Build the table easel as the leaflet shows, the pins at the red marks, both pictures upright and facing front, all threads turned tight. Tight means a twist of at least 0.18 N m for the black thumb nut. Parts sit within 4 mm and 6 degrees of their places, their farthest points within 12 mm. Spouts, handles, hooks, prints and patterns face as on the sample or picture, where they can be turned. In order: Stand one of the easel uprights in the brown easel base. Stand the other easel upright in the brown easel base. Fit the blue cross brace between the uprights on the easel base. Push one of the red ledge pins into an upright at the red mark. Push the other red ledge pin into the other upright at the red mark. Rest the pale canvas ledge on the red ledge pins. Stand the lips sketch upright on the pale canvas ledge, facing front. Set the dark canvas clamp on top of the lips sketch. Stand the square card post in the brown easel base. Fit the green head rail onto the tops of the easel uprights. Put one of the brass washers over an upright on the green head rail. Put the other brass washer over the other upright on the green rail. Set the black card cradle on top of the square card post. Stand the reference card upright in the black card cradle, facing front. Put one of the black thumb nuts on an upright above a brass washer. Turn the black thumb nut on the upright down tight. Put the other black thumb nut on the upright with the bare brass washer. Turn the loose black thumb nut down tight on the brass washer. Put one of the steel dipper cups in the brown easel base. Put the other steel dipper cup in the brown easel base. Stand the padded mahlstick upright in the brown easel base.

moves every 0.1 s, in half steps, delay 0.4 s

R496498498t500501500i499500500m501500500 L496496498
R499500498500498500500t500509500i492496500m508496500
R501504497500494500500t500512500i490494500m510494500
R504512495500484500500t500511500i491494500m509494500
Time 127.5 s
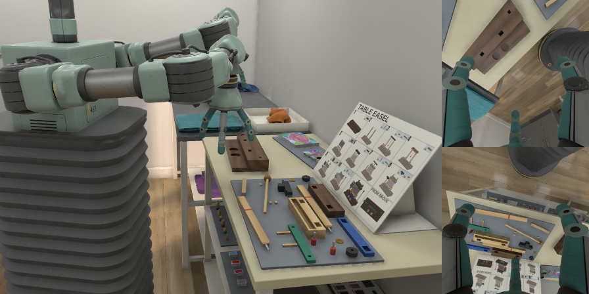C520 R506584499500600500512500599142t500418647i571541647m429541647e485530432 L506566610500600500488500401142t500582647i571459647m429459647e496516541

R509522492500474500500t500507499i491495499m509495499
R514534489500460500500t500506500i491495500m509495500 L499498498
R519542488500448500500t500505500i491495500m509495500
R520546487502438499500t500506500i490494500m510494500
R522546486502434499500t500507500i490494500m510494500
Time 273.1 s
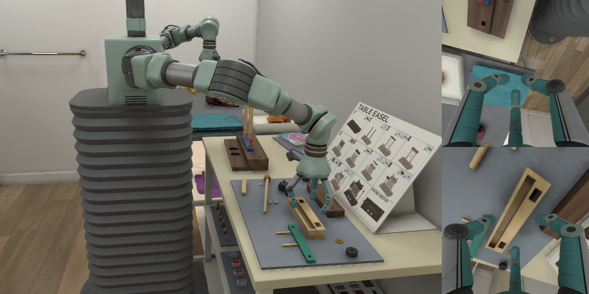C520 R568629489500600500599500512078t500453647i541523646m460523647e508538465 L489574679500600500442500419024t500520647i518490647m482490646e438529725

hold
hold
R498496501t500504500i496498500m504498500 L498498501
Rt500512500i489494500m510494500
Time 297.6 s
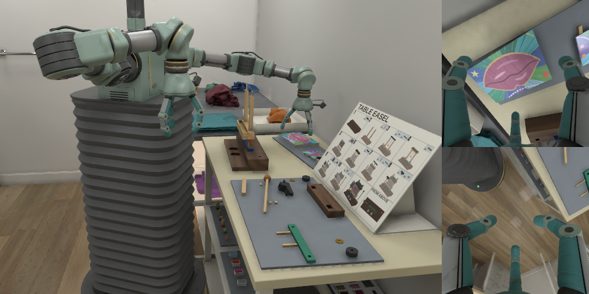C520 R474574492500600500549500413072t500456647i538522646m462522646e416523453 L597627671500600500532500405142t500585645i574457645m427458645e528555684

hold
hold
Lt500493502i496503502m502501502
Lt500491502i489506502m509505502
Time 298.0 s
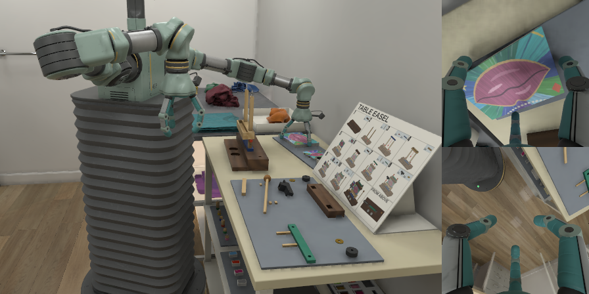C520 R474574492500600500549500413072t500456647i538522646m462522646e416523453 L597638671500600500532500405142t500585645i574457645m427458645e529561680

hold
Lt500499500i498501500m505503500
Lt500488503i484509505m517509505
Lt500472505i463521505m536520506
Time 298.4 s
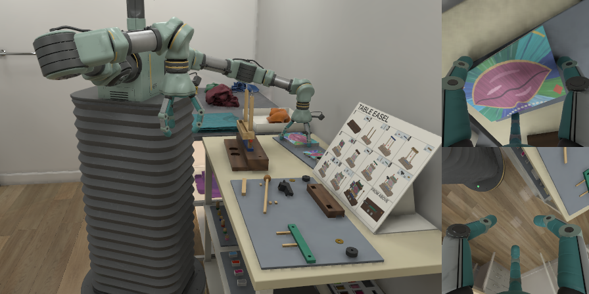C520 R474574492500600500549500413072t500456647i538522646m462522646e416523453 L597639671500600500532500405142t500581646i572459646m427458646e529562680

Lt500459503i447530499m552529500
Li447528498m552528499
L497498502t500466502i446525498m553525499
Li446524497m554524498
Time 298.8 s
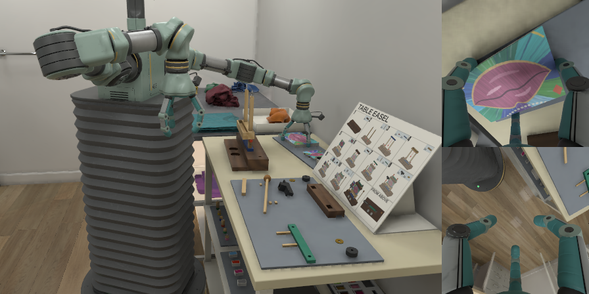C520 R474574492500600500549500413072t500456647i538522646m462522646e416523453 L597639671500600500532500405138t500577647i567462647m433462646e529562680

Lm554523498
Li445523497
hold
Rt500509499i493496500m507496500 L497490502t500468501i444522497m555522498
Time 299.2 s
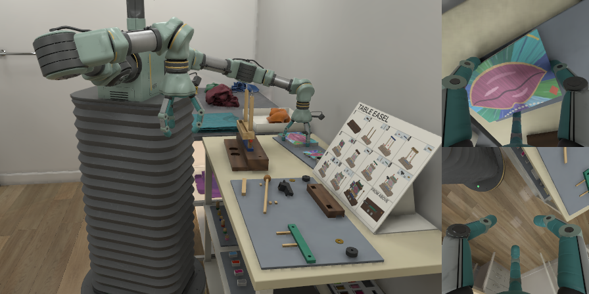C520 R474574492500600500549500413072t500456647i538522646m462522646e416523453 L597638671500600499532499405130t500570649i566466648m434466648e529561680

Rt500513499i490494500m510494500 L497472502
Rt500512500i490494500m510494500 L494440499501502502500
Rt500505500i496497500m504498500 L492402491498502501500
Rt500508498i489493497m511494497 L481374477496502500500t500470501i444522497m557522498
Rt500503500i497498500m503499500 L468358461490498499500
Rt500503499i496498499m503498499 L455358444488492500500
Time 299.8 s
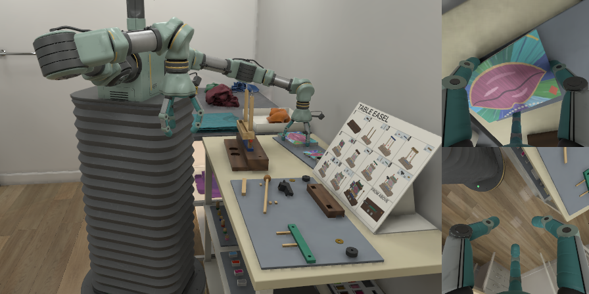C520 R474574492500600500549500413059t500463646i533519647m468519647e416523453 L597638672500600500532500405130t500569649i566465648m434465648e528561680

Rt500514495i483491492m517490492 L446364430485484502500
R503494508502496499500t500501501i500500501m500500501 L439372418484478505500t500472501i444521497m557521498
R510488520505488497500t500506498i492495497m508495497 L434378411481472507500
R525474543511472495500t500493503i509505504m491505504 L431382406482470509500
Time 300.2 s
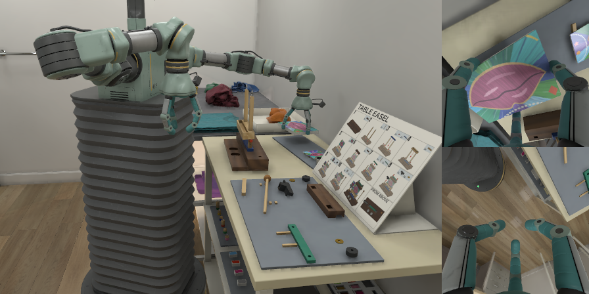C520 R474574492500600500549500413038t500473645i523513645m477513645e416523453 L595621669500600498531498405130t500569649i566465648m433464648e527551688

R543456572520452490500 L429388403481468512500
R560440595525430484500i507504503m493504503 L427392400481466512500t500473501i444521497m557520498
R573432608530416476500 L426398398481466515500e505484492
R577428614533406470500 L425400396481464515500e511488484
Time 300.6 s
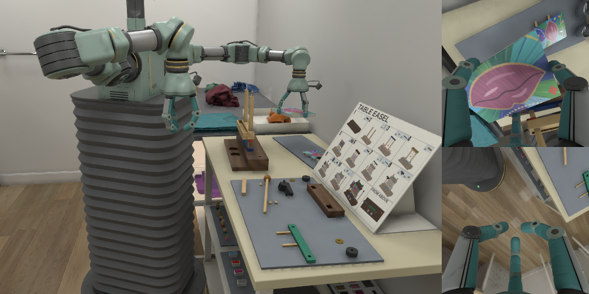C520 R475574493500600501550500414025t500478645i517510644m483510644e417523453 L586600656499599489541490409130t500569649i566464648m433464647e523542695

R580426615533402462500 L425402393480464517500t500475501i443520497m557519498
R582426614532398454500 L424404392481464519500
R581426612531396447500 L425406389481464522500
R581424612528396440500 L426408388482462523500
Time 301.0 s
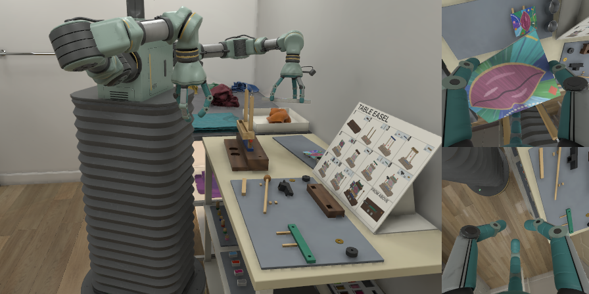C520 R484566506505599513576505435037t500473646i523513646m477513646e426518454 L574582640496598479558485420130t500569649i566464648m434464647e522537697

R582426611528398435500 L425410386480462525500
R582426611525402427500 L428412387479462527500t500477502i442519497m558519498
R584428613523406424500 L430416386479462527500
R582430614522412419500 L437422393480464529500
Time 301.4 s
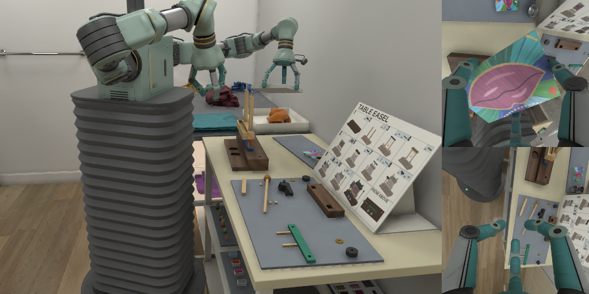C520 R498554525514592536598491485037t500473647i523513646m477513646e440516457 L562567622492594468574484435130t500568649i566464648m434463647e525535693

R582432614520418419500 L446432404484466527500
R575440607518430424500 L459446424488474522500t500478502i441519497m559518498
R563448595515444434500 L471462447491482515500
R548460576511458450500 L481476470494488509500
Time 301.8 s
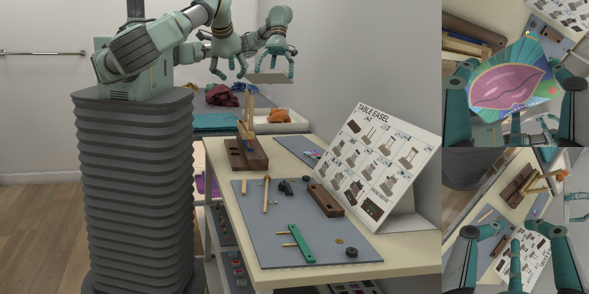C520 R512542544520579558582454534037t500473647i523513646m477513646e456521462 L550553604487589456588489454130t500568649i566464648m434463647e529535684

R532470553508472464500 L489486486496494505500t500480501i441518496m559518497
R517482534505484478500
hold
L497498499
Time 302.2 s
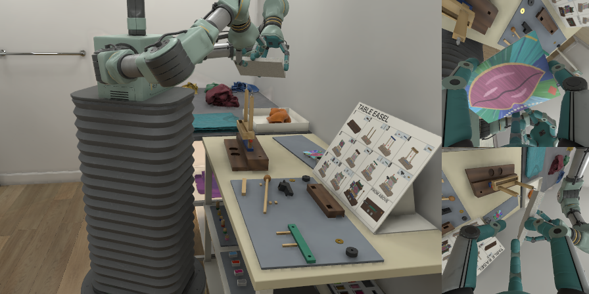C520 R526532562522564574536424554037t500473647i523513646m477513646e473529472 L543543589484583447595499470130t500568650i566463648m434463647e533535675

R497496499 Lt500481501i440518496m560518497
R497496499
Lt500482501i440517496m560517497
hold
